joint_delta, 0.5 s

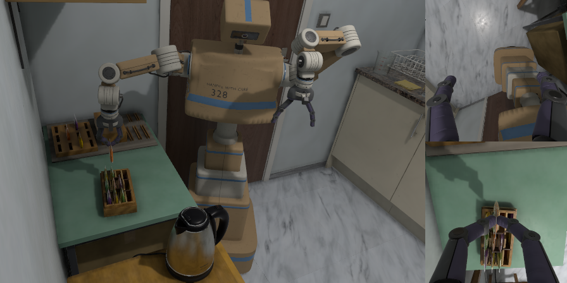R joints 117 -6 110 86 70 38 79, 369 -476 180, -20 -9 -98, -34 94 -2, 0, tips 0 -7 145, 0 7 146. L joints 146 23 -112 101 -84 48 -108, 352 209 338, 0 0 -100, 0 -100 0, 126, tips 0 75 146, 0 -74 147. Torso joints 435. Base. Camera 1469 -153 937, -84 5 -54, 0 99 10

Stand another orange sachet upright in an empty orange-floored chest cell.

R512492561437508533598500t500520489i500469480 L500501500501500500501500 B500500500
